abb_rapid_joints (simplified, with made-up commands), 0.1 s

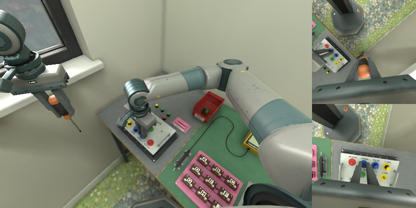R joints 76 21 -90 121 -104 92 -25, 448 -20 66, 0 0 -100, 82 57 0, 18. L joints 113 49 -103 126 -75 85 -103, 477 227 256, 1 0 -100, -3 100 0, 29. Torso joints 706. Base. Head -12 49. Camera 132 -15 628, 64 -14 -75, -21 -98 0
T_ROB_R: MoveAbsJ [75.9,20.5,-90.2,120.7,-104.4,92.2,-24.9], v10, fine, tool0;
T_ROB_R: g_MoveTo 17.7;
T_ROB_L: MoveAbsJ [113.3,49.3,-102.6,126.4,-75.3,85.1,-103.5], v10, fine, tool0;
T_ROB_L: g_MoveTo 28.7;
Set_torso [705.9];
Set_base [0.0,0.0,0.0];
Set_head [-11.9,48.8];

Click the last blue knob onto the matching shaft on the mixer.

T_ROB_R: MoveAbsJ [75.7,20.5,-90.4,120.6,-104.6,92.1,-25.0], v20, fine, tool0;
T_ROB_R: g_MoveTo 0.0;
T_ROB_L: g_MoveTo 0.0;
Set_base [0.0,0.1,0.0];
Set_head [-11.8,48.7];
